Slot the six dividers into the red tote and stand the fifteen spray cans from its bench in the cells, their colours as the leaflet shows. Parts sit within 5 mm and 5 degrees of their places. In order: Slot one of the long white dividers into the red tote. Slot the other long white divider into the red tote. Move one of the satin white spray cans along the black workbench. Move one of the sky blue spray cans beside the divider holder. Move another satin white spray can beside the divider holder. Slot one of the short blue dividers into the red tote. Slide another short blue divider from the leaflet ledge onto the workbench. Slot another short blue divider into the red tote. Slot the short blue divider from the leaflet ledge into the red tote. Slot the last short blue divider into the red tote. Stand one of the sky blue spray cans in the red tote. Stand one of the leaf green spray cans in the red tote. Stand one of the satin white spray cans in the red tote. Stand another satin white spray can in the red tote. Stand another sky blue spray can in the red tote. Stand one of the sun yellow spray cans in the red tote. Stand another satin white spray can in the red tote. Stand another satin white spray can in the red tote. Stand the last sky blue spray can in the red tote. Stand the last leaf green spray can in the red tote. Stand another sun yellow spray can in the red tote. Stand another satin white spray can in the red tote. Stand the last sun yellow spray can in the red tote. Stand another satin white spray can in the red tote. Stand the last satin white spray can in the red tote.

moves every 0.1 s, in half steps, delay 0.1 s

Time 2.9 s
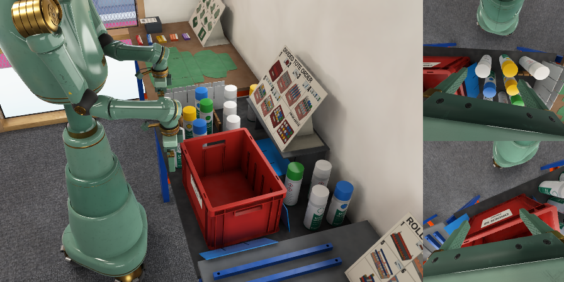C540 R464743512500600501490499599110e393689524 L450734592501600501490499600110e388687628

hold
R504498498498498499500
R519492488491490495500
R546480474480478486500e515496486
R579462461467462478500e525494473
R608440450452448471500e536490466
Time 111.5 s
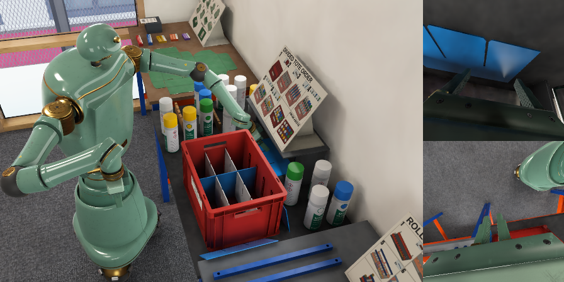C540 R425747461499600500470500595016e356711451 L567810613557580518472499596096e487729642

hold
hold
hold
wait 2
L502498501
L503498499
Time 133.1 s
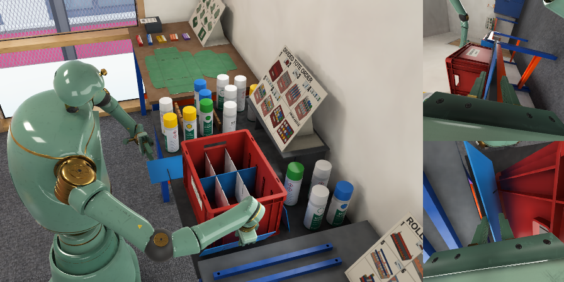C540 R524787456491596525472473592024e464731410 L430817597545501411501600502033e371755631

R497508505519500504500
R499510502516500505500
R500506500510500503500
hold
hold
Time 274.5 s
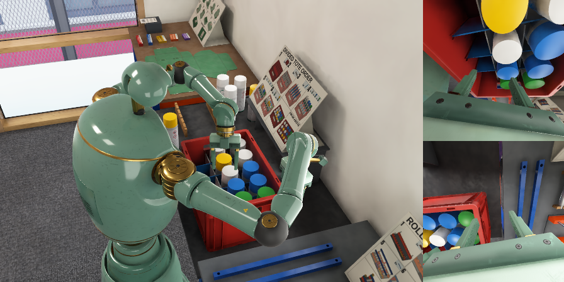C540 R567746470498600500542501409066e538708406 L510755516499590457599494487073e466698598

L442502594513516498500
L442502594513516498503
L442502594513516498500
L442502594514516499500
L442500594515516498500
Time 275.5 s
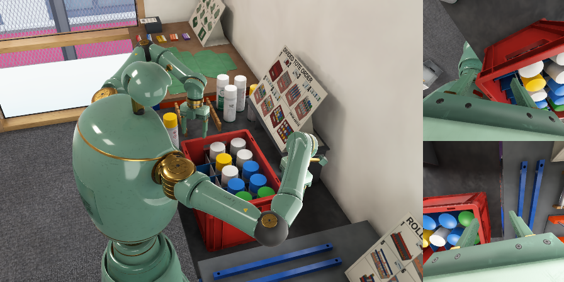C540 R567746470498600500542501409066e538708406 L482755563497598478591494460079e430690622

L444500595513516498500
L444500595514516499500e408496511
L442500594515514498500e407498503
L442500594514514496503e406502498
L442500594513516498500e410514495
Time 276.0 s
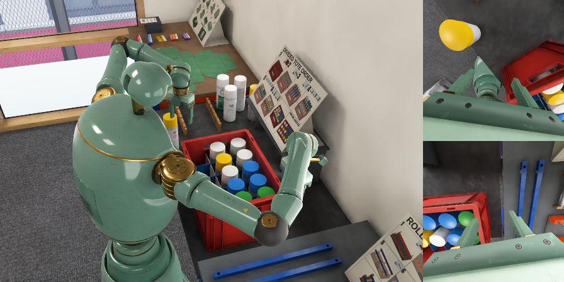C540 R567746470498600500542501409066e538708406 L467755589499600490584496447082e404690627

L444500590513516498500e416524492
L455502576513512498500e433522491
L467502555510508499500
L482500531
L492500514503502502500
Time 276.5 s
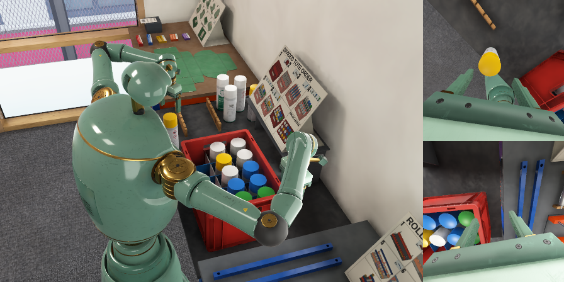C540 R566746470498600500542501409066e538708406 L454755611502600500577499437085e383695625

hold
hold
R491500511500508500500
R482502527500518500500
R475502539500526500500
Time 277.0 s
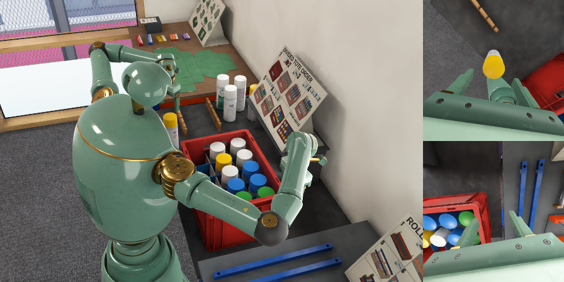C540 R565747472498600500538501408066e539708407 L454755611501600501577500436085e383695625

R470504547500532500503
R468504551500534500500
R467504552500534500500
R465504551500536500500
R466504550500534500500
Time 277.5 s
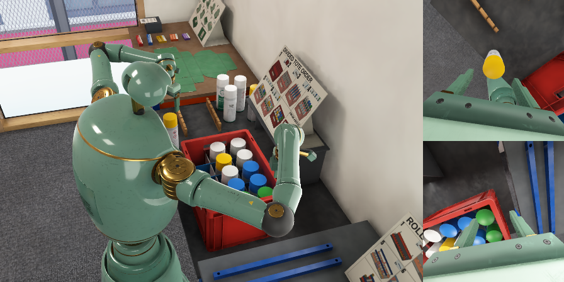C540 R557748485499600500509500400069e545706416 L454755612501600501577500436085e383695625

R468502551500534500500
R467504552500534500500
R467504552501534498503
R466502550501534498500
R468502546502534501500
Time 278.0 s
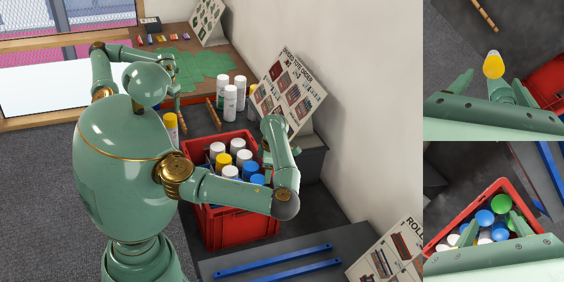C540 R549749499500600500476500403072e550704428 L454755612501600501577500436085e383695625

R473502542502530501500
R481502528500520500500
R488502516500510500500
R496502507
R499502502
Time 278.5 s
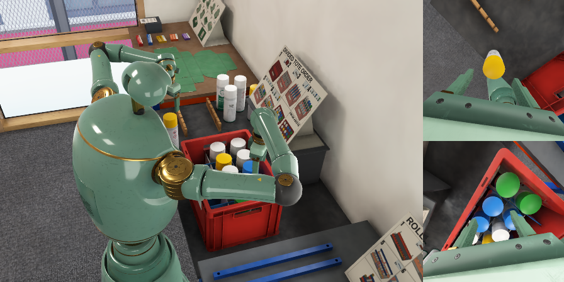C540 R543750507500600500458500409072e552702435 L454755612501600501577500436085e383695625

hold
hold
R501518498
R502536497500502500500
R501548498
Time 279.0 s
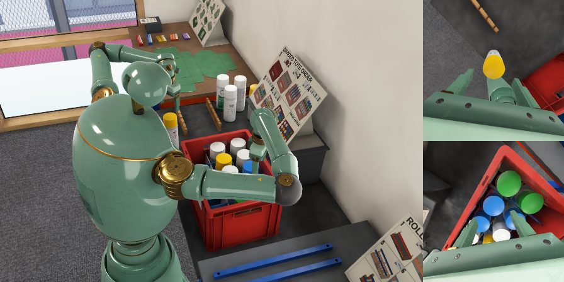C540 R543752508500600500458500409072e552703435 L454755612501600501577500436085e383695625

R500552500
R498544499
R499532497
R499518497
hold
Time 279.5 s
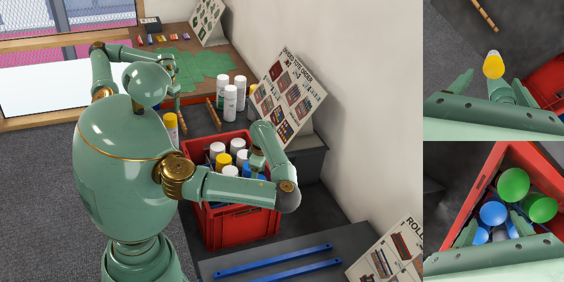C540 R544764507499600500457500410072e552710435 L454755612501600501577500436085e383695625

hold
hold
R500502500
R500506500
R499510502498500499500
R499510502
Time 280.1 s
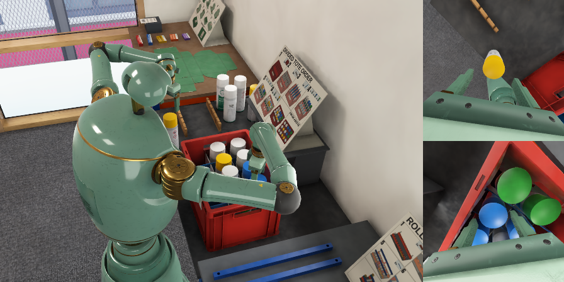C540 R544766507500600500457500410072e552711435 L454755612501600501577500436085e383695625

R498510499
R498510499
R498510499500498500500
R500510500
R500510500
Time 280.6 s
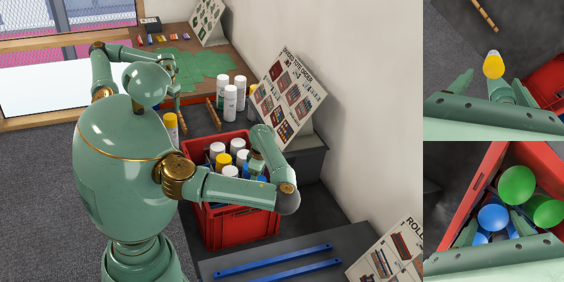C540 R543768507500600499458499409072e552712435 L454755611501600501577500436085e383695625

R500510500
R500510500
R500510500
R498506499
R498502499
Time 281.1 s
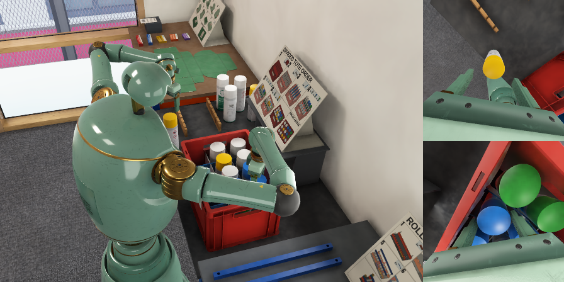C540 R544772508500600499458499409072e552714436 L454755612501600501577500436085e383695625

hold
hold
R500500500500500500460
R500500500500500500460
R500500500500500500460
R498500499500500500490
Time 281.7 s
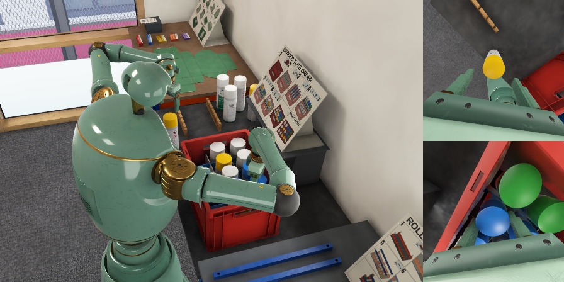C540 R543772508500600499458499409063e552714436 L454755612501600501577500436085e383695625

R500498500500500500490
R500496500500500500490
R502494501
R502494504
R502496504
R502500501
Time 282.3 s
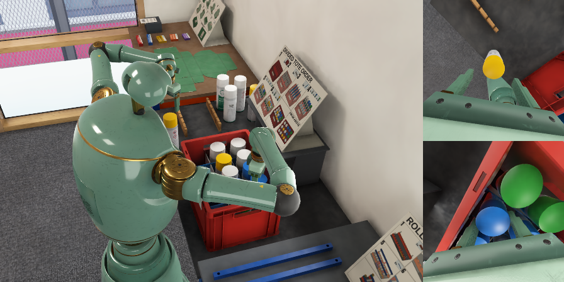C540 R544771508500600499458499409063e552714436 L454755612501600501577500436085e383695625

R500502500
hold
hold
hold
L498522499
L499548497
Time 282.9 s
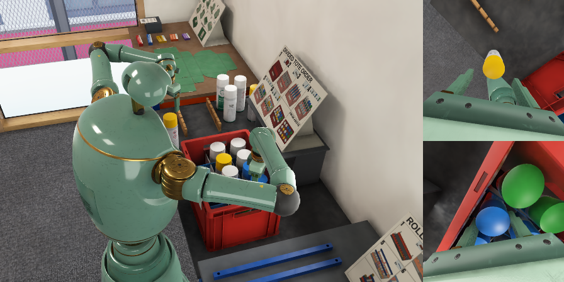C540 R544772508500600499458499409063e552714436 L454757611501600501577500436085e383696625

L499566497498500499500
L498570499
L497558498
L498540499500500500460
L498520499500500500460
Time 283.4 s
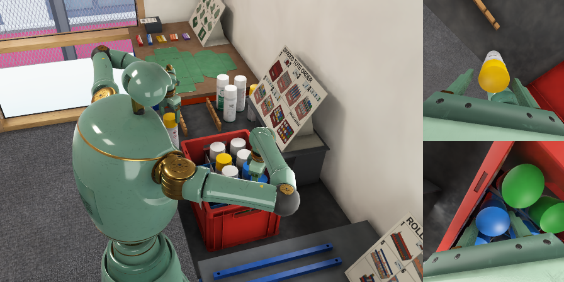C540 R544772508500600499458499409063e552714436 L454772611501600500577500436085e384700626

L498506499500500500460
L500502500500500500490
L500502500500500500490
L500502500499500497490
hold
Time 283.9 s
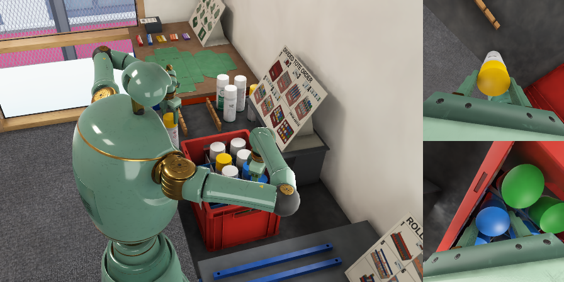C540 R544772508500600499458499409063e552714436 L454773611500600501577500436063e385701626

hold
hold
R500500500500500500510
R500500500500500500505
hold
hold
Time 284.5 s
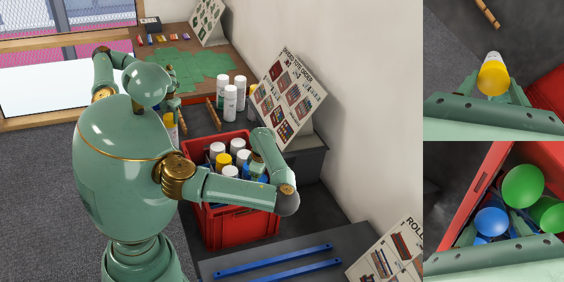C540 R544772508500600499458499409068e552714436 L454773611500600500577500436063e385701626

R500486500 L500488500
R498464499 L500462500
R498442499 L498428499500500500500
R498428499 L499404497
R508432482498500499500 L502392492501500503500
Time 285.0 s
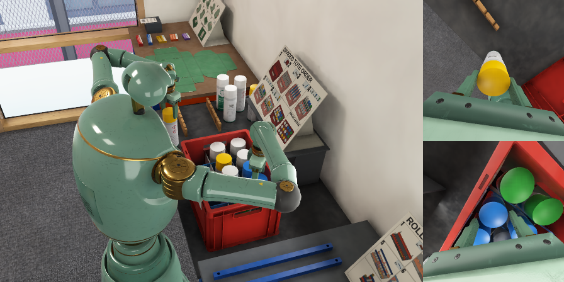C540 R544761508500600500458500409068e552708436 L454760611500600500577500436063e383698625

R529452452 L508390486
R543468428 L514392476499500502500
R546476418 L519396465499500502500
R546478418 L522404455501502503500
R549478417 L527412446501502503500
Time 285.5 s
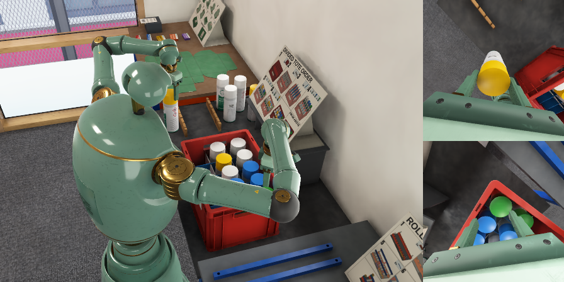C540 R553752493500600499458499409068e548705423 L457735605498600499577501436063e387689624

R549480417 L533420436500500504500e558436485
R548480419500500500500 L539432426e567440481
R541482431 L543444419499500502500e573448478
R529486447 L545454415498500503500e578452474
R518492469 L547462412e583456470
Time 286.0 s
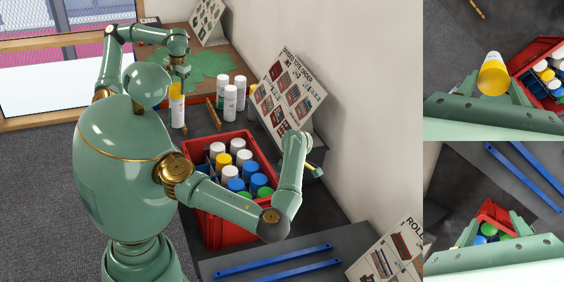C540 R565747473500600500458500409068e539706407 L467717586495600498577503436063e404673620

R508496486 L550470408501500503500e588462466
L551478407500500504500e588468461
L551484407e588474454
L552490405499500502500e588480450
L550494404499502502500e586484444
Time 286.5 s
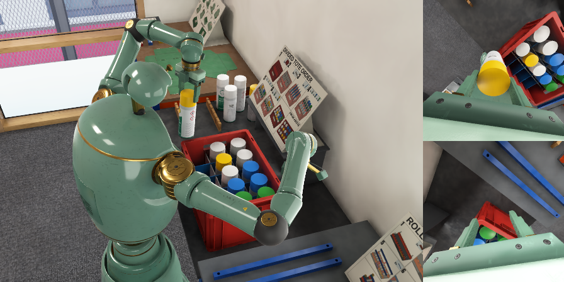C540 R567746470500600499458499409068e538706405 L481711559491600498576505436063e432662607

L550496404499502502500e583488438
L551498407498500503500e579492433
L552498405
L552496405499500502500
L551496407499500502500
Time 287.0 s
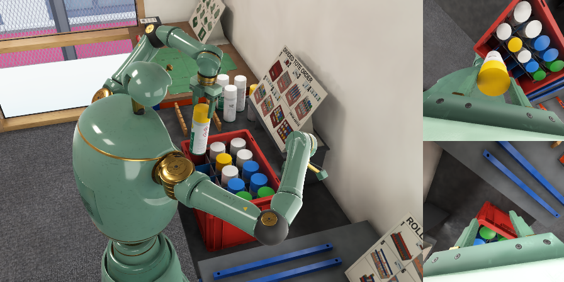C540 R567746470500600499458499409068e538706405 L495710533488599497576507435063e453660587

L549496410499500502500
L540498424
L529498447500500500500
L516498470
L506500490
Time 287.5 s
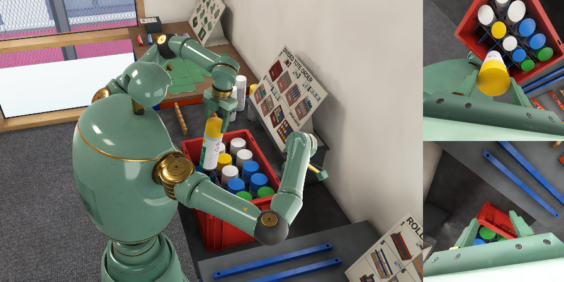C540 R567746470500600499458499409068e538706405 L504710515487599497575508435063e463661570

L501500498
hold
hold
L498518499498500503500
L499538497
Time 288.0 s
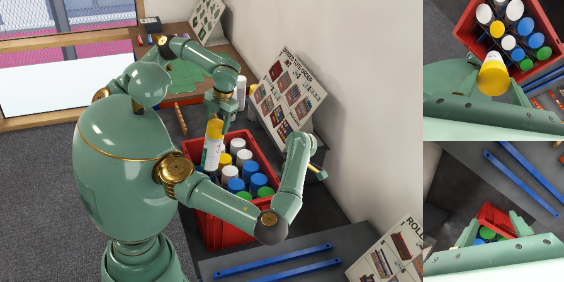C540 R567746470500600499458499409068e537706405 L505712515486599496575508435063e464662570

L501556498
L498562499499500502500
L496568500
L497568501
L496564500501500498500
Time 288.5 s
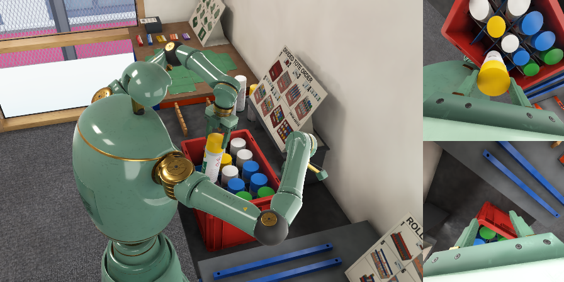C540 R567746470500600499458499409068e537706405 L505730515485599495575508435063e469671574

L489562498503500495500
L476570493505500487500
L466580491506500482500
L467584492505500484500
L478580494503500490500
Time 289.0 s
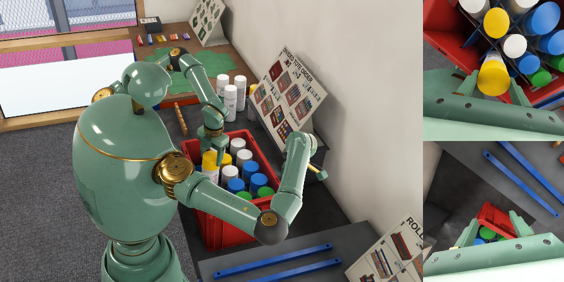C540 R567746470500600499458499409068e537706405 L499751513499600499576500435063e471679578

L488568497
L496554500
L498546499
L498542499
L497532501
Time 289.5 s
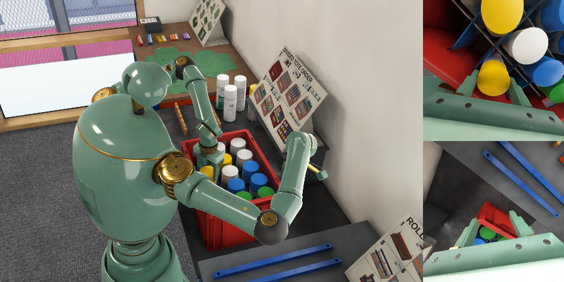C540 R567746470500600499458499409068e537706405 L498768513500600500576500435063e475687576

L497522501
hold
L500502500
hold
hold
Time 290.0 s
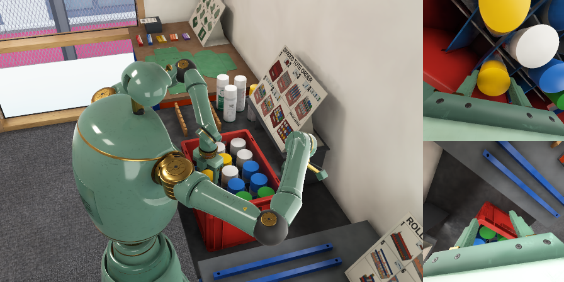C540 R567746470500600499458499409068e537706405 L498770513499600500576500435063e476689576

L500498500
hold
hold
hold
L498496499500500500500
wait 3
L500498500500500500510
L500500500500500500504
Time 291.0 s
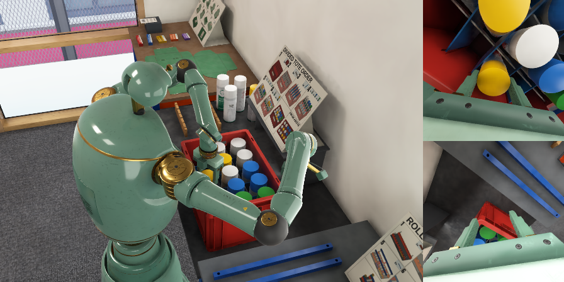C540 R567746470500600499458499409068e537706405 L498770513499600500576500435063e476689576

hold
hold
hold
L497486501
L499468502501502498500
L500448500
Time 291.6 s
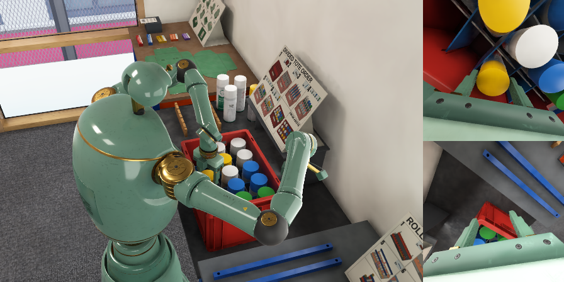C540 R567746470500600499458499409068e537706405 L498769513499600500576500435067e476688576

L498432499500500500500
L500432500
L499446502
L498468499
L498486499
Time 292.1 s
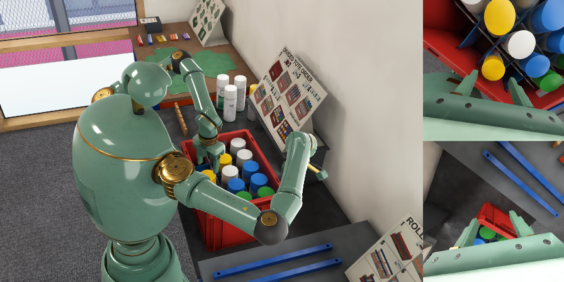C540 R567746470500600499458499409068e537706405 L498753513500600500576500435067e471679577

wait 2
L500500500
hold
B500501499
B500504493
B500509481
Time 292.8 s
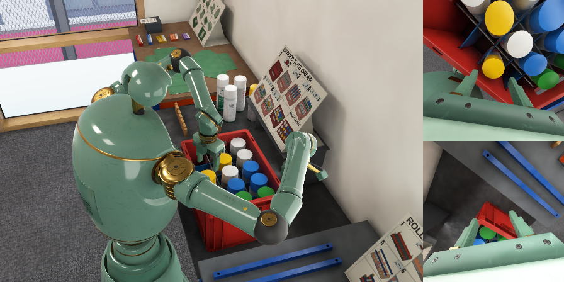C540 R567746470500600499458499409068e537706405 L498752513500600500576500434067e471679577

R497498501 B501515468
B502520457
B502525447
B502530438
B503534430
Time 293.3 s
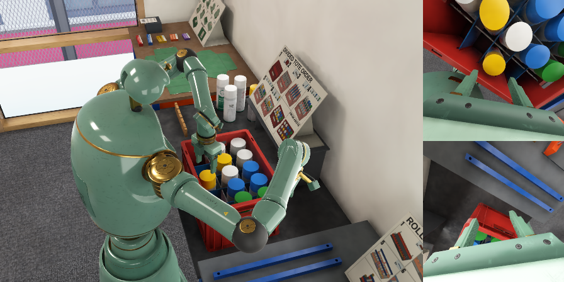C540 R557746457500600499444499417068e514706397 L495752510500600500565500424067e480679578

B504536426
B504537424
B503536424
B503535425
B503533430
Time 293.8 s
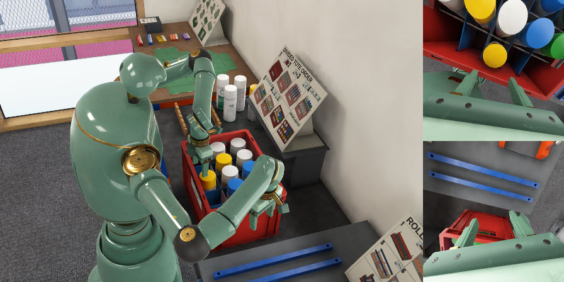C540 R534746439500600499423499436068e476706393 L489752507500600500541500409067e494679576

B503531437
B502527446
B502521456
B501516467
B500510479
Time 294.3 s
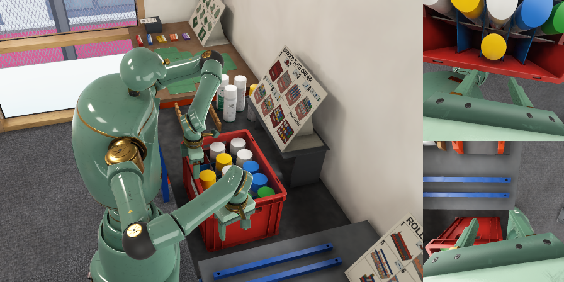C540 R514746430500600499412499453068e450706396 L485752506500600500521500402067e503679573

hold
hold
hold
hold
hold
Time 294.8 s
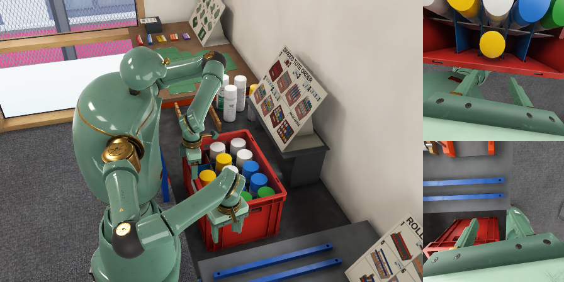C540 R512746429500600499411499455068e448706396 L484752505500600500519500402067e503679572

L505500526497492501500
L512500554496484502500
L518500580495478504500
L520500596494472503503
L521502603494470503500
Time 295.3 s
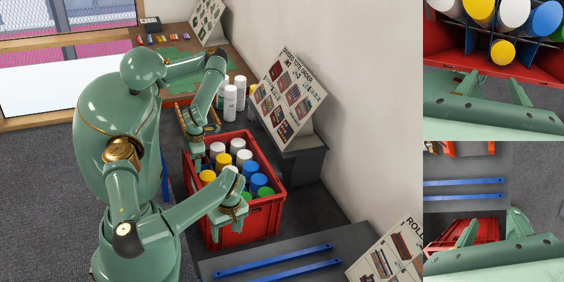C540 R512746429500600499411499455068e449706396 L487752515498600497529498404067e506679584

L522502604495470504500
L522500604495470504500
L522500604495470504500
L524502605495470504500
L525500603495470504504
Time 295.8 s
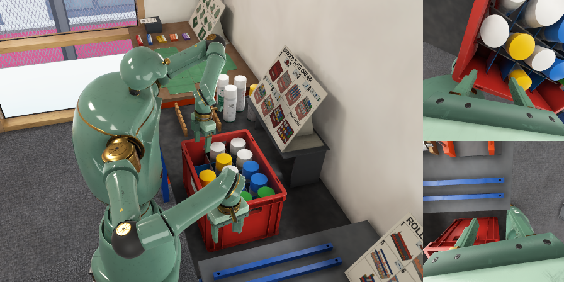C540 R512746429500600499411499455068e449706396 L493753543497599490555493417070e503682619

L523500602495470504500
L523500602495470504500
L525502603494470503500e411524599
L527502604494470503500
L525500603495470504500
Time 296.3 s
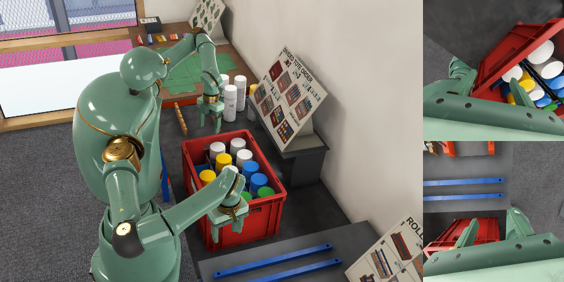C540 R512746429500600499411499455068e449706396 L500753571497598482576491436074e484689650

L524500605495470504504
L526500606495470504500
L527500604495470504500
L527500604495470504500
L527500604495470504500
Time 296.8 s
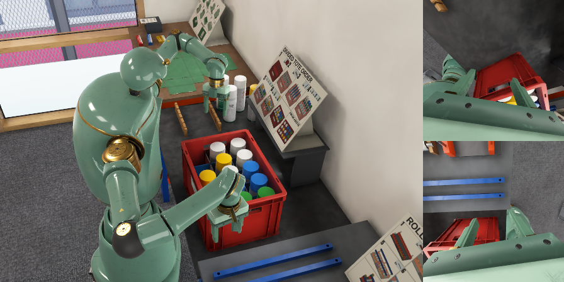C540 R512746429500600499411499455068e449706396 L507754601499596474592491463078e456703668

L526500606495470504500
L526500606496470502503
L527500604495470504500
L527500604495470504500
L527500607495470504500
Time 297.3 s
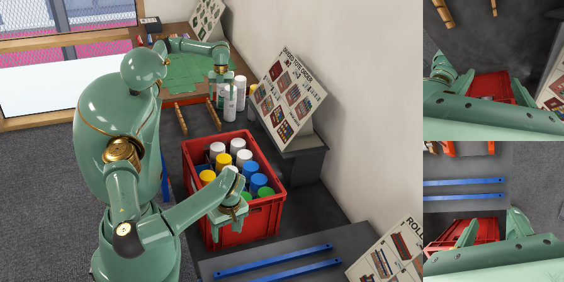C540 R512746429500600499411499455068e449706396 L514754626503595468599493487081e446709671

L527500607494470503503
L526500606494468503500
L527500604495468504500
L527500604496470502500
L527500600496472502500
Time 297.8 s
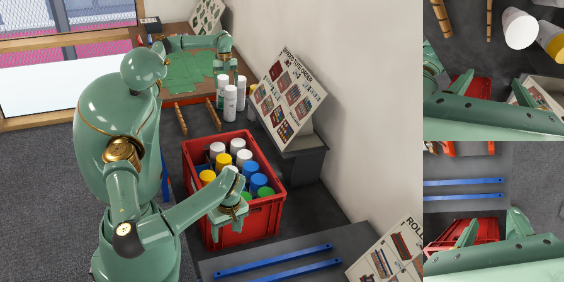C540 R512746429500600499411499455068e449706396 L522754657510593463598497519084e445710671

L522500580496476502500e528482496
L515500558499484502503e523484497
L508498533500492500500e513490498
Le504498500
hold
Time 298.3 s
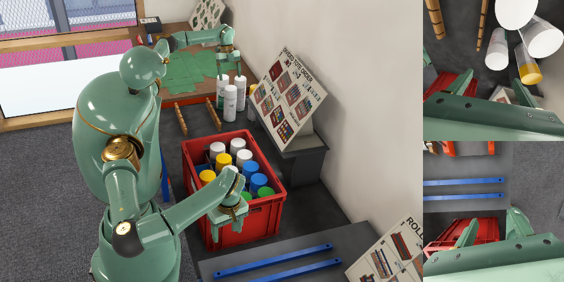C540 R512746429500600499411499455068e449706396 L526754673514592462594500534087e450707670

hold
hold
hold
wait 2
L501500498
hold
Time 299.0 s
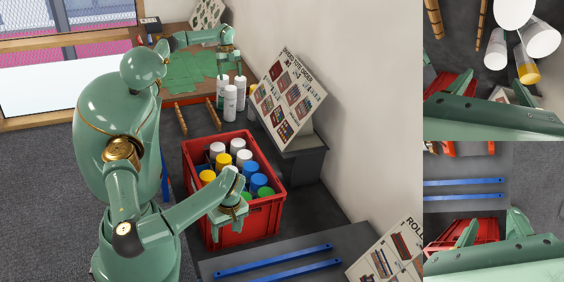C540 R512746429500600499411499455068e449706396 L526754673514592463594500534087e450707670

L501500498
hold
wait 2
L500522500500498500500
L498546499
L497564501
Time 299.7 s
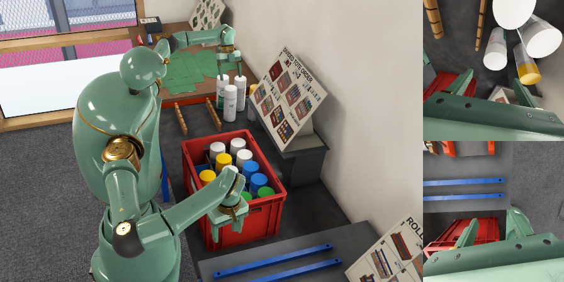C540 R512746429500600499411499455068e449706396 L526756673514592463594500535087e450707670

L497568501
L498558499500498500500
L500540500500498500460
L500520500500500500460
L499506502500500500460
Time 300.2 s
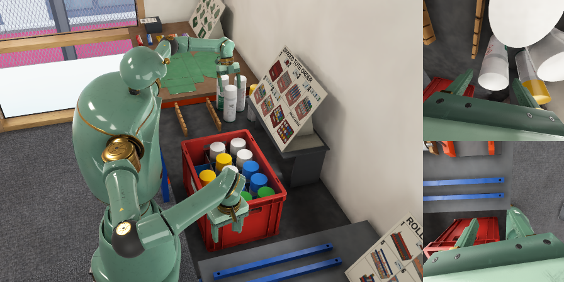C540 R512746429500600499411499455068e449706396 L526772673514592463594501535065e452709670

L499502502501500498490
L500502500501500498490
L500502500500500500490
hold
hold
